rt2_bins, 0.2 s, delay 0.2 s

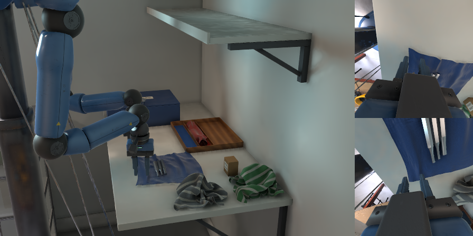R 296 -125 47, 0 0 -100, 96 -29 0, 32. L 312 67 46, 0 0 -100, 100 -7 0, 30. Base. Camera 65 -1323 709, 28 89 -35, 95 -30 -1

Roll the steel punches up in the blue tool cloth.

0 126 128 122 129 126 124 169 127 127 121 128 126 135 173 128 128 128
